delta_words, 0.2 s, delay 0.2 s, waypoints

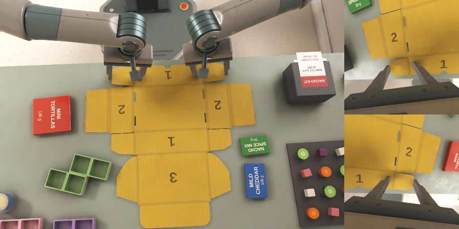R -143 873 370, -20 98 -1, -98 -20 -5, 82. L 129 873 383, 20 98 1, -98 20 -5, 82. Base. Camera 899, 1 96 27, 100 -1 0

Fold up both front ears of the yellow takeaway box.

R right 13 up 35 away 2 tipaway 1 tipright 22 close 2 L left 14 up 35 tipnear 1 tipleft 22 close 2 B500500500
